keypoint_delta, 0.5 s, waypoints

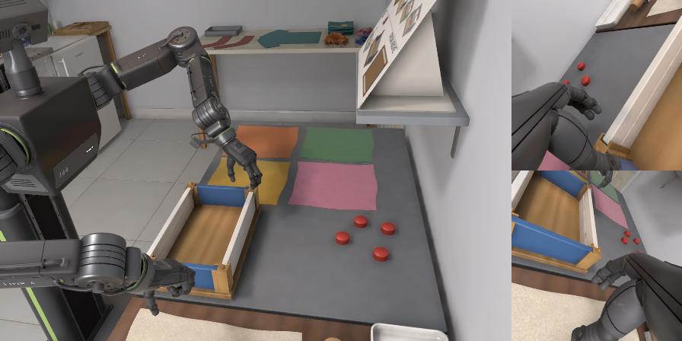R -202 586 521, 1 100 0, 68 0 74, 58, tips 12 4 105, 20 74 106, 6 74 105, -8 34 55, -18 33 50. L -76 593 915, 1 100 0, -84 0 54, 56, tips 12 -5 104, 20 -73 105, 6 -74 105, -8 -34 55, -18 -33 50. Base. Camera 713, -4 52 85, 100 7 0

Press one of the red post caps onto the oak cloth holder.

R501501501503499503497499496t500501500i500499500m499499500l500500500 L504498557504499515496501489t500500500i500500500m500500500l500500500
